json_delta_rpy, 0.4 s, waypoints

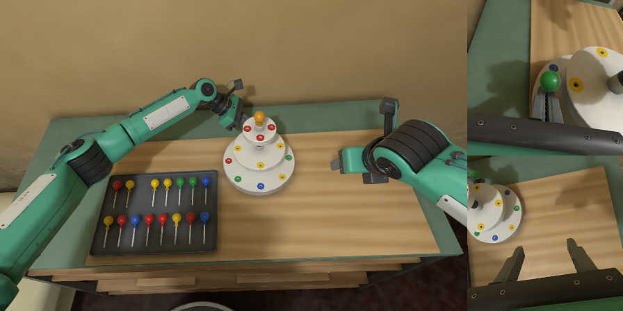R 612 -277 242, 41 15 -90, 33 -94 0, 70. L 787 0 76, 7 -75 -66, -98 -16 8, 2. Base. Camera 246 -153 763, 51 22 -83, 31 -95 -7

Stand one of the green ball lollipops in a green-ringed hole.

{"right": {"position": {"x": -0.3, "y": -0.1, "z": 0.4}, "rotation": {"roll": 0.0, "pitch": 0.4, "yaw": 0.0}}, "left": {"position": {"x": 0.2, "y": 0.1, "z": -10.3}, "rotation": {"roll": 0.2, "pitch": 0.3, "yaw": 0.2}, "grip": 0.00}, "base": {"forward": 0.1, "left": 0.1, "turn_left": 0.0}}
